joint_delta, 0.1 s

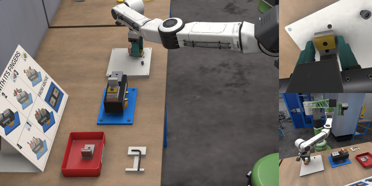R joints 40 80 84 39 -79 -86 140, 620 -593 42, 0 0 -100, 63 78 0, 46. Torso joints 407. Base. Camera 1137 988 1117, -24 -75 -62, -93 36 -8

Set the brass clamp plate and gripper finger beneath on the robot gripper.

R502493500494504507503500 B500500500
